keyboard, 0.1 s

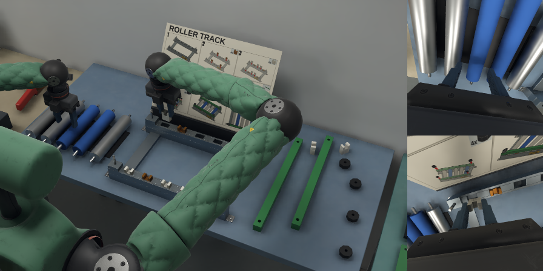R -141 1201 1366, 5 99 9, 87 0 -49, 29. L -489 1235 1357, 0 100 0, 90 0 -43, 57. Base. Camera 1322, -1 69 72, 100 1 0

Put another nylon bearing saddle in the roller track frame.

R> a2 f9 w1 x29
